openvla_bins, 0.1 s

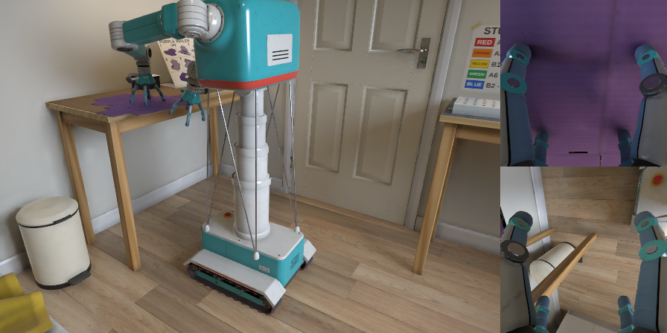R -279 -227 1512, -29 78 55, 14 61 -78, 126, tips 0 -73 123, 72 0 123, 0 72 123, -72 0 123. L -480 -310 1594, 0 92 38, -98 7 -16, 126, tips 0 73 123, 74 0 122, 0 -74 123, -72 0 123. Base. Camera 1133, 0 -92 -38

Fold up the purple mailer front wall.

127 119 125 126 129 126 255 128 128 128 128 128 128 128 128 128 128 128 128 128 128 128 128 128 128 255 128 128 128 128 128 128 128 128 128 128 128 128 128 128 128
